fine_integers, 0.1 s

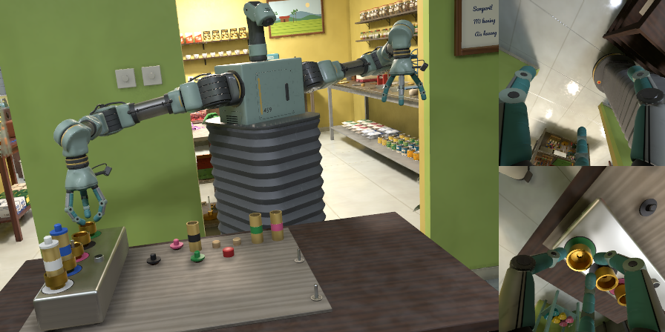R 68 -700 149, 0 0 -100, 96 -27 0, 46, tips 0 -35 146, 21 17 144, -16 27 144. L 303 438 339, 0 0 -100, 53 -85 0, 142, tips 0 82 147, 71 -41 147, -71 -41 147. Base. Camera 1390 -1047 561, -80 56 -23, 59 80 -10
6808,-69972,14930,-25011,-18986,-73,4609,0,-3512,14617,2107,1722,14432,-1557,2658,14374,30277,43802,33852,-30184,-8709,-6,14210,0,8200,14657,7109,-4104,14653,-7109,-4104,14653,0,0,0

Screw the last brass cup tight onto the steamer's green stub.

10525,-66638,16400,-23105,-21258,-65,5423,0,-3548,14612,2866,1867,14541,-2808,2248,14585,30346,43845,33810,-30188,-8705,0,14210,0,8202,14656,7110,-4105,14652,-7110,-4104,14652,0,0,0
